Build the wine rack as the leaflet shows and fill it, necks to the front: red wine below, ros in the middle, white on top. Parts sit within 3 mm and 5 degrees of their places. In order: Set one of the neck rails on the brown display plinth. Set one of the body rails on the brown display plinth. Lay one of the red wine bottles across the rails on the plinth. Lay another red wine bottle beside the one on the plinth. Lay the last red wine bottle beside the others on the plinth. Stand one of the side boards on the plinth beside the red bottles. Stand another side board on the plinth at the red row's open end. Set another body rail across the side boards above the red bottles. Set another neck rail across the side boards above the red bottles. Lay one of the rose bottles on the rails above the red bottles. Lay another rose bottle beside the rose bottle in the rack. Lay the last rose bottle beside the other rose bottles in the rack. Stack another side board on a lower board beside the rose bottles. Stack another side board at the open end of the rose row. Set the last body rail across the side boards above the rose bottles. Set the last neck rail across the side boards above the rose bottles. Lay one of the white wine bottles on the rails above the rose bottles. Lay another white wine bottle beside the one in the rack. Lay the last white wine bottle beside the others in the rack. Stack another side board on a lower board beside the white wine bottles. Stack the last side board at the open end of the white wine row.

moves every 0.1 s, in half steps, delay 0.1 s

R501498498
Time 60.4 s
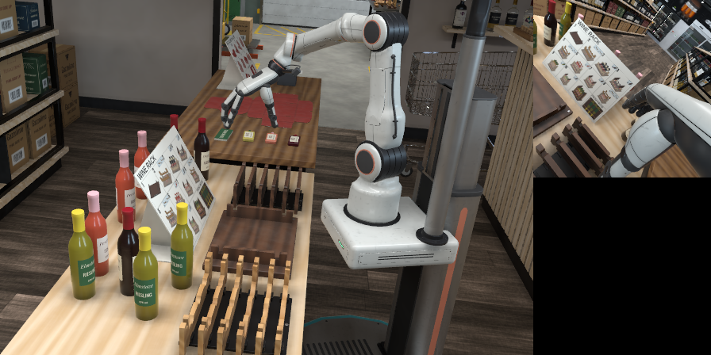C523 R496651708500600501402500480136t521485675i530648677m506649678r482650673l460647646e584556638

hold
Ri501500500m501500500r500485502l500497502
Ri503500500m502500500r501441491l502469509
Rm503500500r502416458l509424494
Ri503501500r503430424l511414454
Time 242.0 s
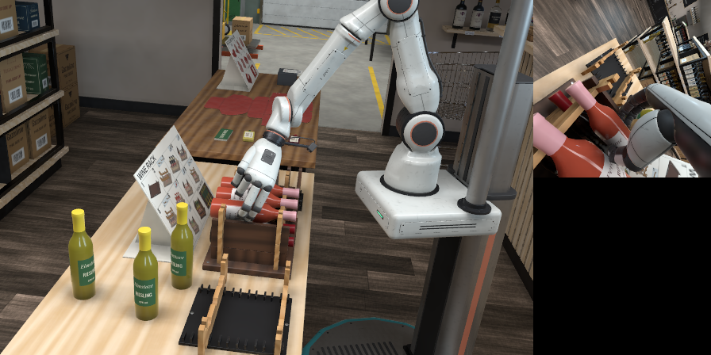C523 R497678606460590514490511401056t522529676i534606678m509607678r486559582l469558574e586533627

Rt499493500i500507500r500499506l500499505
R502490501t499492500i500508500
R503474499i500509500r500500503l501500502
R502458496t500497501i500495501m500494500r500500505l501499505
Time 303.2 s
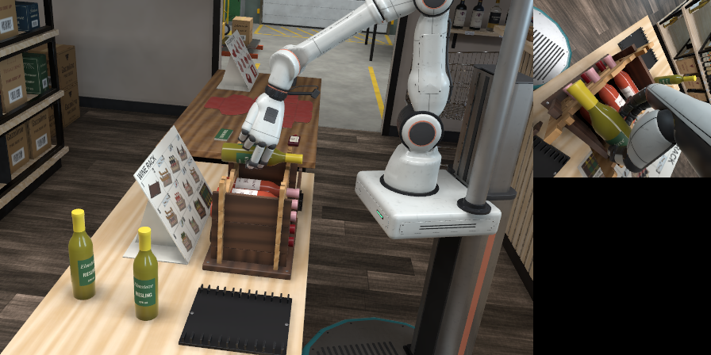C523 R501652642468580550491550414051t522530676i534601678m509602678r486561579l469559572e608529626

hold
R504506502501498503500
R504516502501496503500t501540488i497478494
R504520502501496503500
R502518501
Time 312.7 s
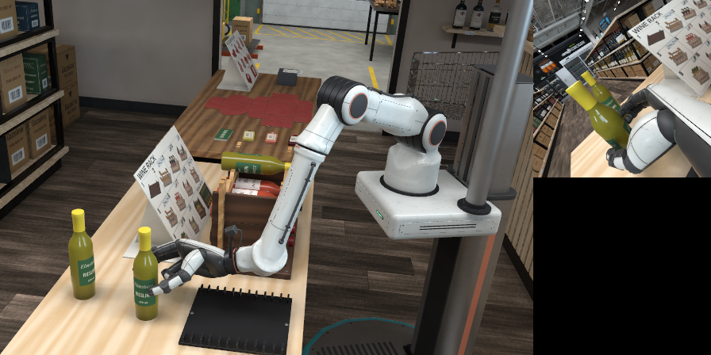C523 R442696535421538451448500585065t522524676i534610678m509610678r486557594l470555585e551586572

Rt500503500i500495500m500495500
Rt500503500i500495500m500495500
Rt500503500i500495500m500495500
Rt500505499i500497499m500497499
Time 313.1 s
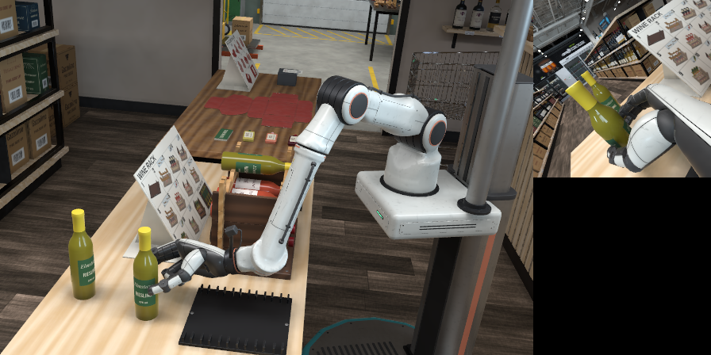C523 R442696535421538451448500585055t522527677i534604678m509604678r486557594l470555585e551586572

Rt501521496i499490498m500490497r500501496l500500497
Rt503537490i498484496m499484494r500500496l500500496
Rt503541488i498481495m499481493r500500496l501500496
R501488503t504541488i498479495m499479493r500500496l501501496
R501470503r500500496
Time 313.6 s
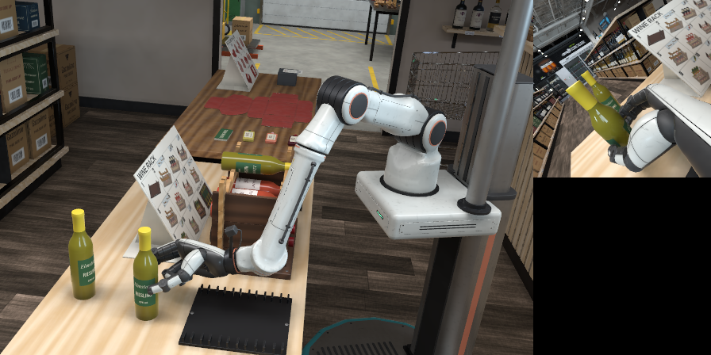C523 R442696535421538451448500585051t521530676i534603677m509603677r486557590l470556581e551586572

R502444505499502502500r500501496l501501497
R499420511498504499500r500501496l500501497
R500404525494510495500
R500388543486520493500r499501496l500501497
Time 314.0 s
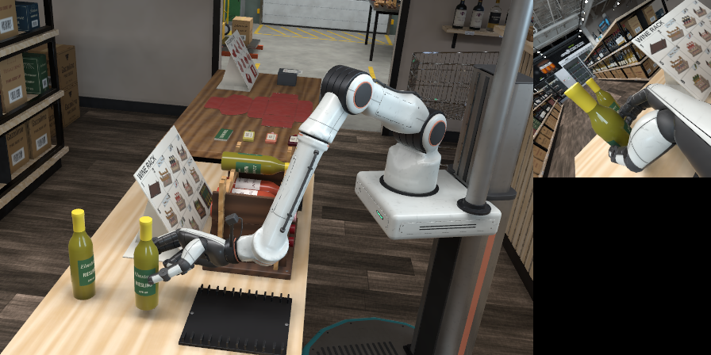C523 R442686536421538452449501586051t519530676i534601677m509602677r487558585l470557577e554578574

R504382558479526489500
R507388569472532488500t507542488r499501497l500501497
R513394574467536490500
R518406575464538490500t507542487r500502498l500501498
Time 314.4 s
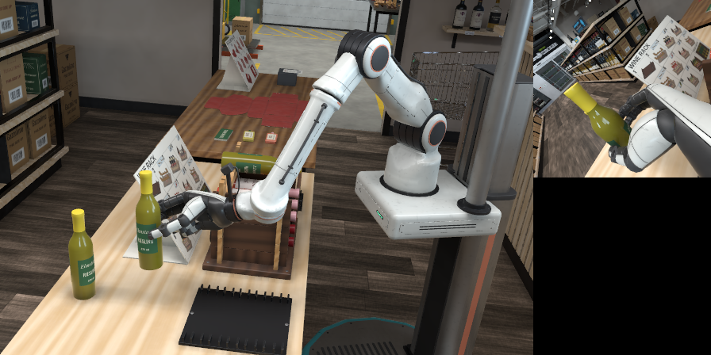C523 R442662548416538462467518593051t519530676i534601677m509602677r486558581l470558574e563558584

R521414576463540494500
R524424576463542497500
R526436576464544499500
R526446576466544500500
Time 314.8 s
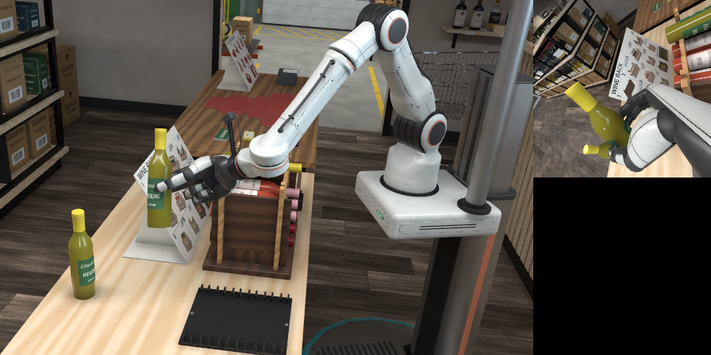C523 R447644565409534479496545589051t520530676i534602677m509602677r486560580l469559572e573545594

R531456575468544501500
R535462572467546503500
R537468567467544503500
R540474566465544502500
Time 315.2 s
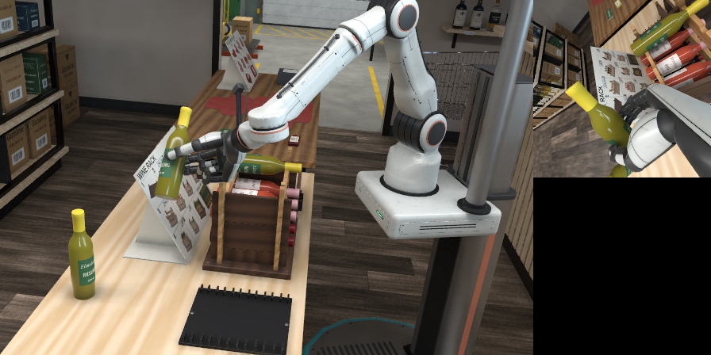C523 R453635583405531502523566571051t520530676i534602678m509603677r486560580l469559572e580539602

R543478561463544501500t507541487r499501500
R544482554463542501500
R544486550463542501500
R543490547462542503500
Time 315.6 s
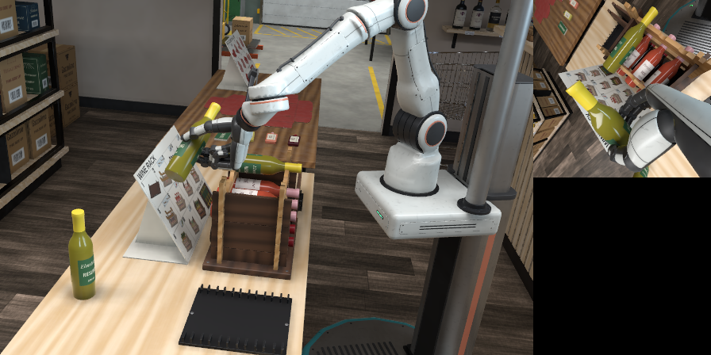C523 R462630596409534524541582540051t522531676i534602678m509603678r486561580l469559572e586535609

R541494542462542503500
R541496537463542501500
R541500535464542499500
R542504533464542499500
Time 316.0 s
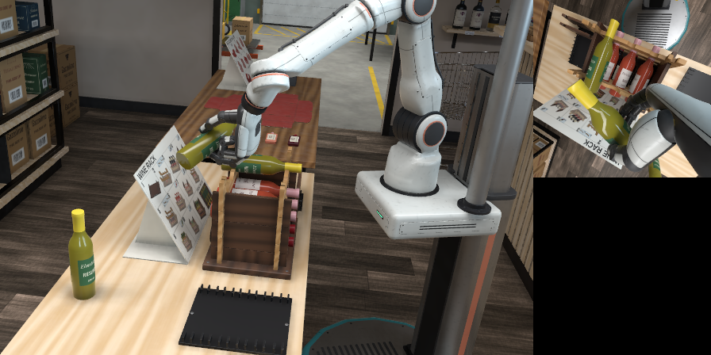C523 R472630606419542541546589501051t523531676i534603678m509603678r485561580l469559572e592532615

R541508530465542502500
R540508527465542502500
R540510527464544499500t503540488i497478495
R541512526466542500500
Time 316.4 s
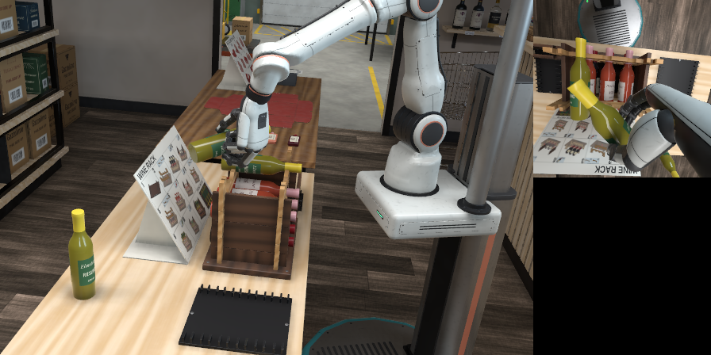C523 R481633613434554552540584463051t524531676i534603678m509603678r485561580l469559572e598530619

R540512523467542503500
R543514522465544502500
R540516523467544503500
R536518521469542504500
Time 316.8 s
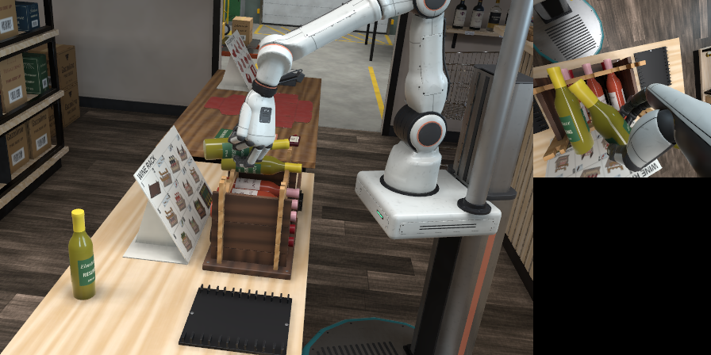C523 R491638619452568555521570431051t524531676i533603678m509603678r485561580l469559572e604529623

R534526518470538505500
R527536517475534505500t501540488
R519540512485524503500
R509538505495510502500
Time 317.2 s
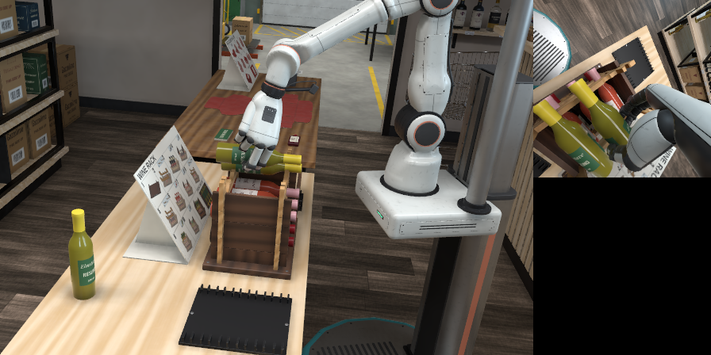C523 R499645623466579551495552415051t524531676i533603678m509603678r485561580l469559572e609528625

R504526500
R503508499
hold
hold
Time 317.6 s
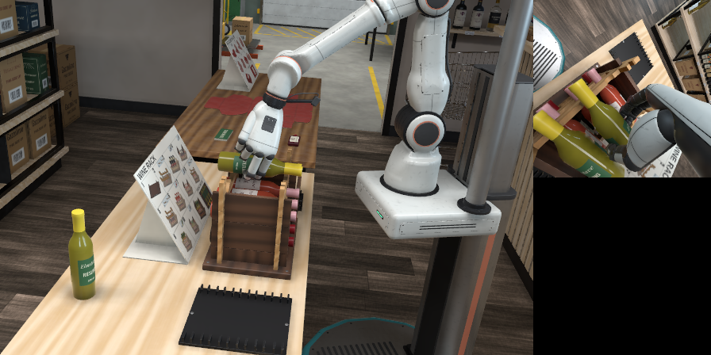C523 R500652624468580551490550414051t524531676i533603678m509603678r485561580l469559572e607529625

Rt500540488
hold
R503496499
R504496497
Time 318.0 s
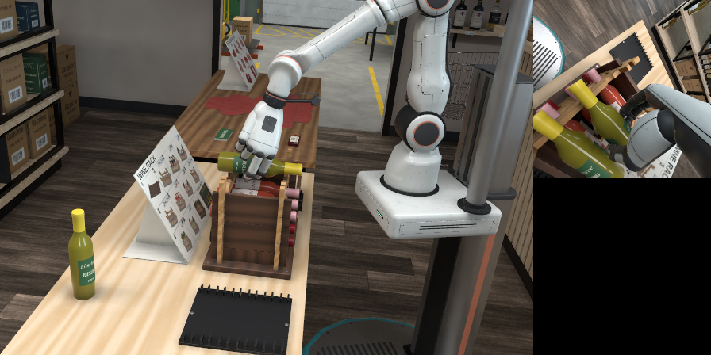C523 R500652623468580550491550414051t523531676i533603678m509603678r485561580l469559572e607529625

hold
hold
hold
R499506502498496499500
R495516504498494499500
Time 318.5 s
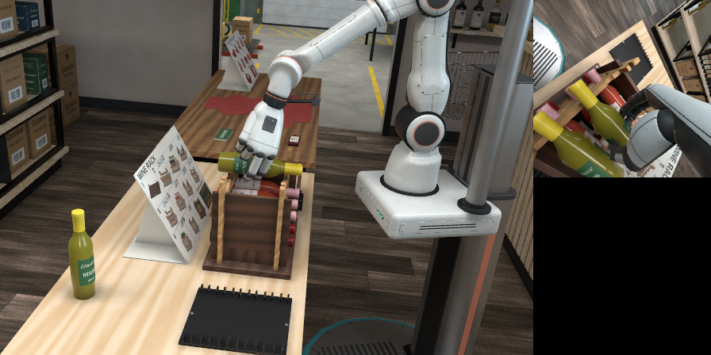C523 R500652623468580550491550414051t522531676i533603678m509603678r485561580l469559572e607529625

R495520504
R499516502
R503516499
R503512499t500540488i499478495
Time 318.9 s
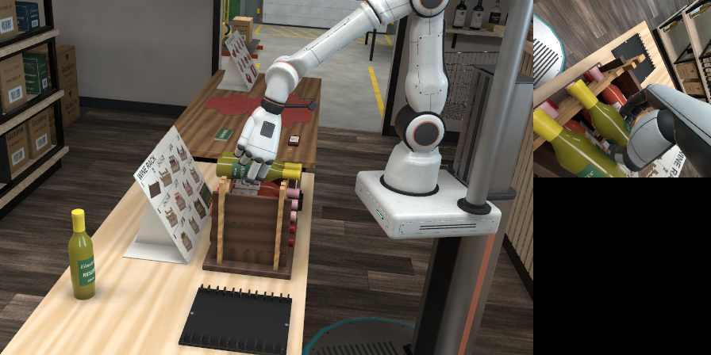C523 R499657624467581549493550414051t522531676i533603678m509603678r485561580l469559572e603529625

R503506499
R504498500
hold
hold
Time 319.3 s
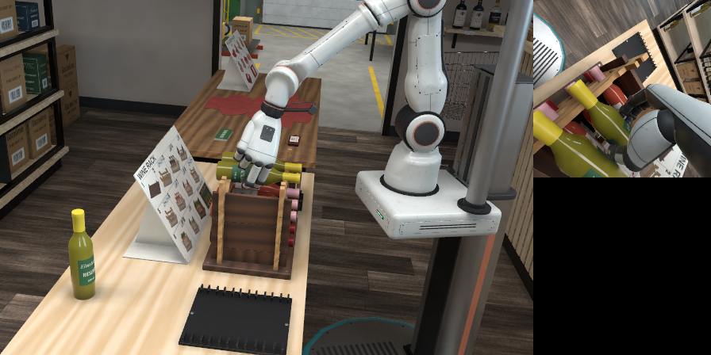C523 R499659624467581549493550414051t522531676i534603678m509603678r485561580l469559572e602529625

hold
R504500502t500531492i498484496m500484495
Rt500511498i499494499m500495499
Rt500499500i500501500m500501500
Rt500499500i500501500m500501500
R502500501t500499500i500502500m500502500
Rt500499500i500502500m500502500
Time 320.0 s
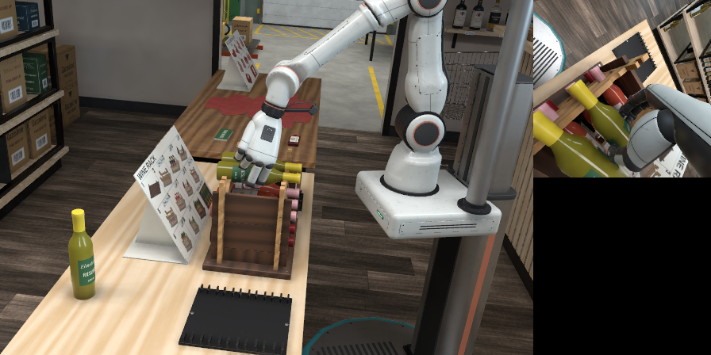C523 R499659624467581549493550414056t522528676i534605678m509605678r485561580l469559572e602529625

Rt500494500i500505500m500505500r500499502l500499502
Rt500492500i500506500m500506500r500498506
Rt500495500i500503500m500503500r500498505l501497507
Rt500499500m500501500r500498509l501498505
R500496500l502497505
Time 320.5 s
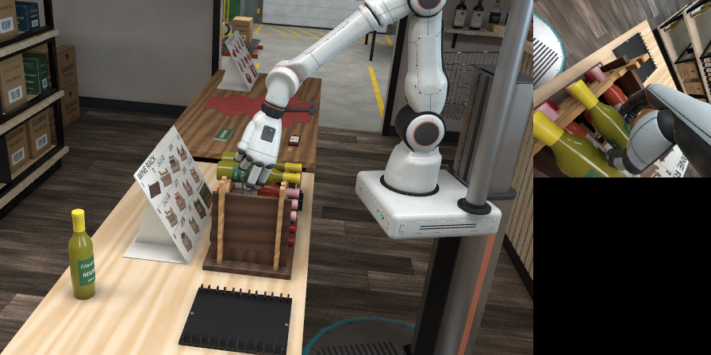C523 R499659624467581549493550414068t522521676i534611678m509610678r486559584l469558575e602529625

R500482491r500499507l501499506
R499466481t500498500i500503500m500503500r500500503
R499456477t500496500i500505500m500505500r500500503l500501504
R496452478503498499500r500500501
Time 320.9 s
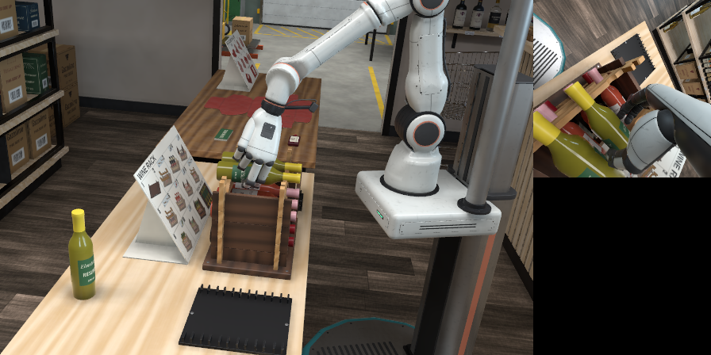C523 R499655621467581549493550414068t522522677i534611678m509611678r486557593l470555583e604529625

R488448480509490500500
R478446486520480501500
R465452498529470504500
R455462508536464505500
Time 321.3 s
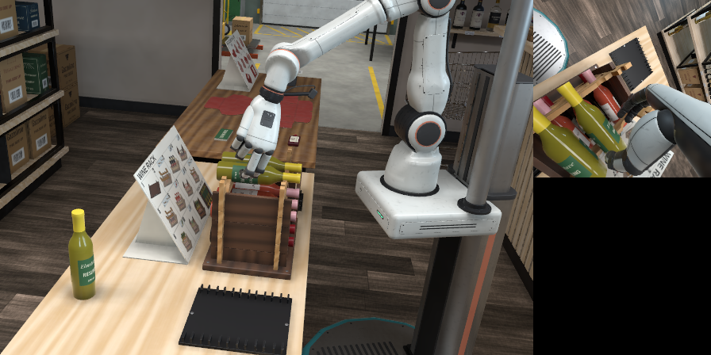C523 R496644617462576552500556417075t522518676i534615678m509615678r486557594l469556585e607529624

R448470513538462504500
R443474513540462505500
R437480512540464505500
R434484511540462505500
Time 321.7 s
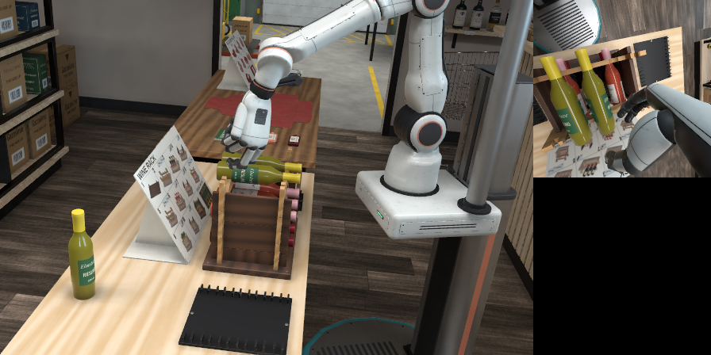C523 R483636620444559558519577439076t522518676i534615678m509615678r486557594l469556585e601529622

R432490505540460505500
R430496500540460505500
R429502493540460505500
R430508486539460502500
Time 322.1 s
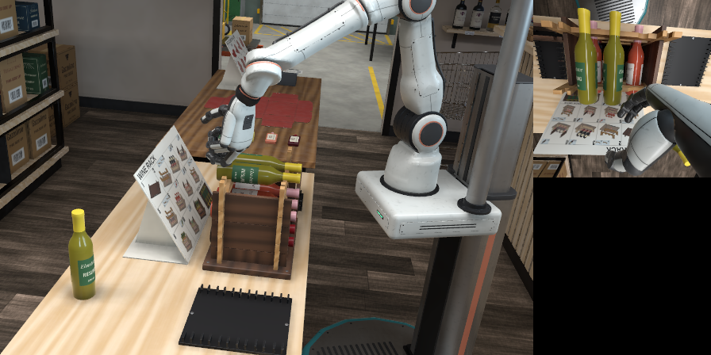C523 R467633620425540553529592473076t522518676i534615678m509615678r486557594l469556585e591532618

R436510480538460501500
R440512473536458501500
R444512464538458500500
R449510460539458498500
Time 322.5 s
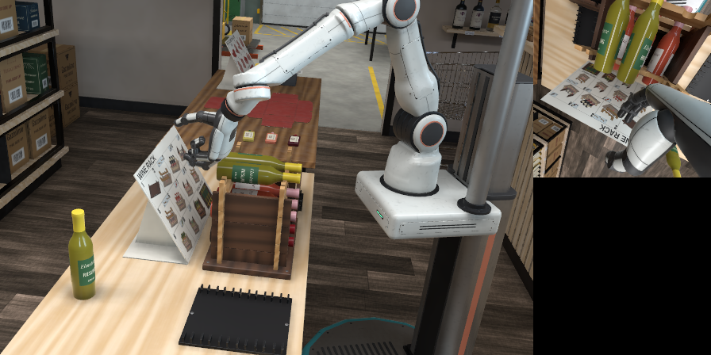C523 R451634615411526537532594510076t522518676i534615678m509615678r486557594l469556585e581536613

R455512452538458497500
R458514447537460499500
R463518436539460498500
R468522431539462498500
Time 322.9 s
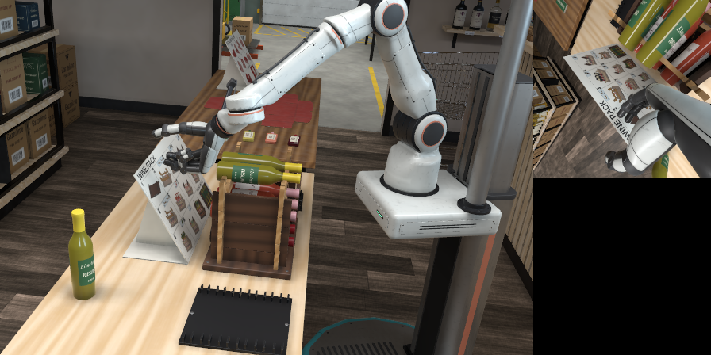C523 R439637603403520514524585546076t522518676i534615678m509615678r486557594l469556585e573541607

R474528424541462499500
R476536420540462501500
R479540419539462502500
R479542424539462502500
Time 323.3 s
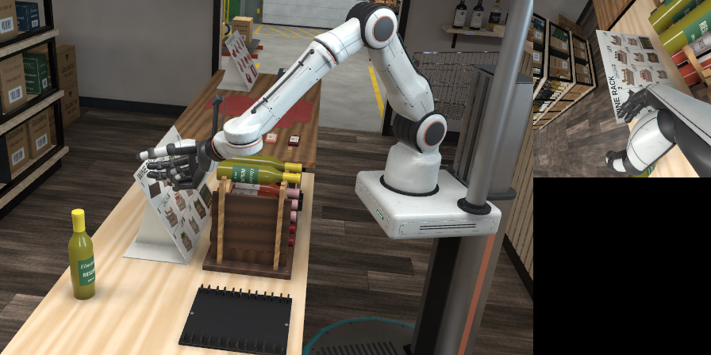C523 R432643585402520492508566575076t522518676i534615678m509615678r486557594l469556585e566548599

R474542432541462503500
R470542446540462505500
R465544459540462505500
R458546472540462505500
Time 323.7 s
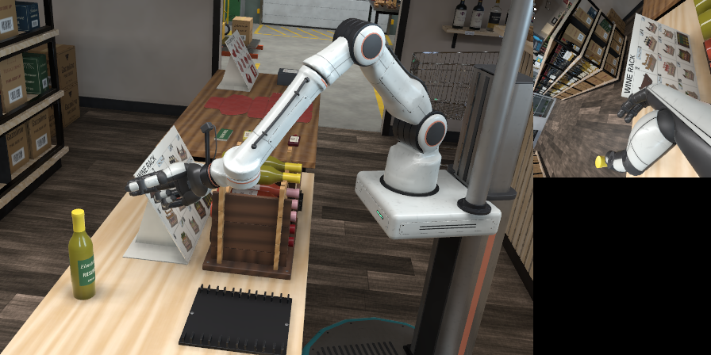C523 R426652568407524472483539590076t522518676i534615678m509615678r486557594l469556585e559557592

R455554483541464503500
R454560489539466502500
R455566492532472503500
R458568494521480502500
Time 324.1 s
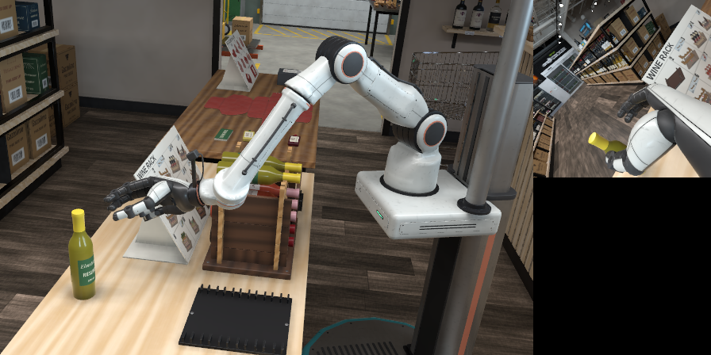C523 R416664562417533456456510589076t522518676i534615678m509615678r486557594l469556585e549568592

R469556495511490501500
R480538494504496500500
R494520499
hold
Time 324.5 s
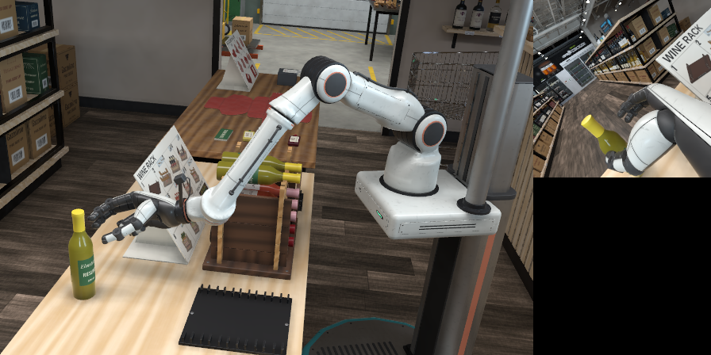C523 R409676559421537451447499585076t522518676i534615678m509615678r486557594l469556585e542580591

hold
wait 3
R501498503
hold
hold
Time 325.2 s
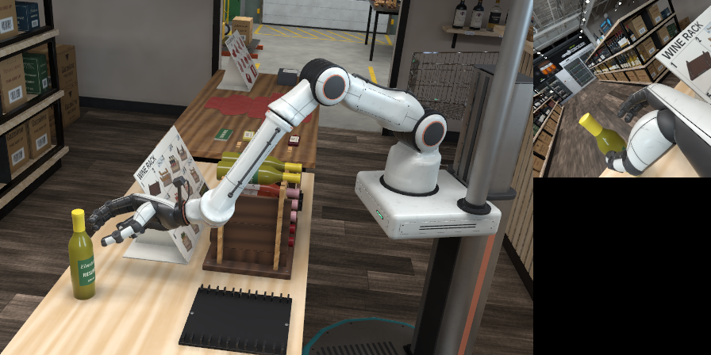C523 R409678559421537452448500585076t522518676i534615678m509615678r486557594l469556585e541581591

R495512497
R489526492
R486540488
R485540485
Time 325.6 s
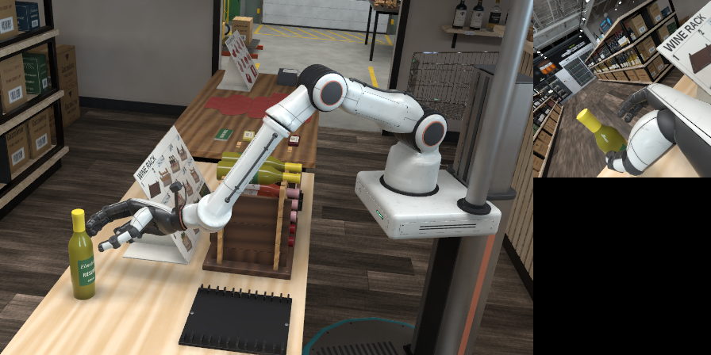C523 R406682558421538452448500585076t522518676i534615678m509615678r486557594l469556585e540585591

R484538487
R485530490
R487528491
R487528491t500504500i500497500m500497500
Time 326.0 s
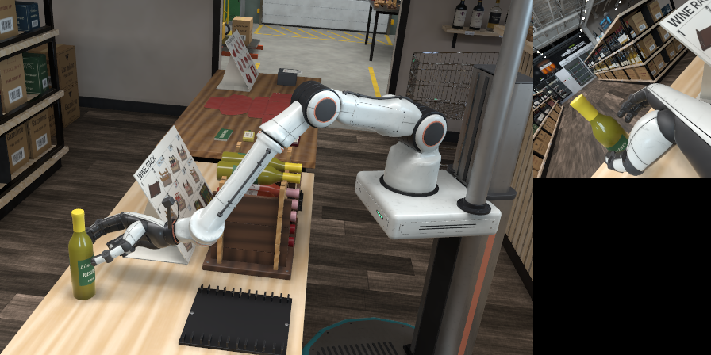C523 R402690555421537452448500585076t522518676i534615678m509615678r486557594l469556585e537595589

R487526491t500505500i500498500m500498500
R489520494t500514499i499494500m500494499r500500497l501500497
R496510498t500504500i500496500m500496500r501500500l501500500
Rt500503500i500495500m500495500r500500501
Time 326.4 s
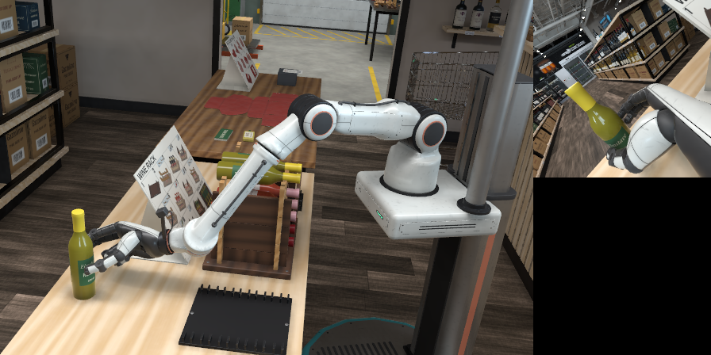C523 R400696553421537451448500585062t522527676i533611678m509611678r486557592l470556583e536603588

Rt499496500i500495500m500496500
Ri500495500m500495500
Rt500498500i500495500m500495500
Ri500495500m500495500
